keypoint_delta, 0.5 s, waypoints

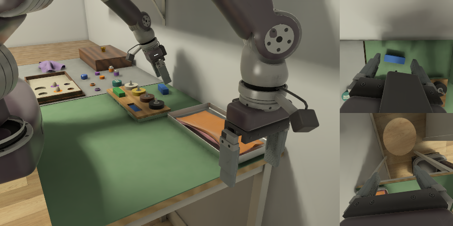R 138 289 392, 0 100 1, -86 1 -51, 94. L -29 333 1039, 35 93 12, 33 0 -94, 86. Base. Camera 398, 0 43 90, 100 1 0

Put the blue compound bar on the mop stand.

R500500500 L500537500499501502499499502 B500500500
